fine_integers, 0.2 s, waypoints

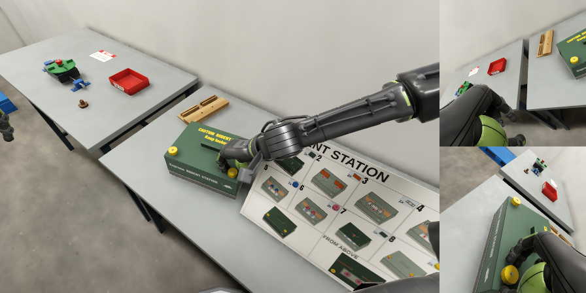R 427 -119 117, 1 0 -100, 78 63 0, 35, tips 15 21 124, 24 72 125, 6 71 125, -10 40 66, -21 39 59. L 433 330 334, 0 1 -100, -94 34 0, 11, tips 15 -29 124, 15 -65 126, 6 -44 74, -10 -40 66, -21 -39 59. Base. Camera 98 -16 625, 64 -13 -76, -20 -98 0
42696,-11919,11662,13563,28265,33,3535,1496,2120,12388,2393,7185,12549,603,7126,12512,-959,4022,6588,-2139,3918,5949,43305,33005,33433,-18020,25655,43,1076,1539,-2864,12417,1535,-6516,12566,634,-4365,7419,-1009,-4004,6601,-2142,-3880,5931,0,0,0

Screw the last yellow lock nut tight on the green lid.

42909,-11867,11698,12342,28856,99,3532,1482,2134,12388,2397,7204,12554,602,7120,12516,-960,4029,6534,-2124,3918,5953,43361,33118,33371,-18023,25655,39,1038,1535,-2838,12415,1513,-6528,12567,627,-4349,7406,-1016,-4005,6584,-2067,-3891,5848,1,-3,1
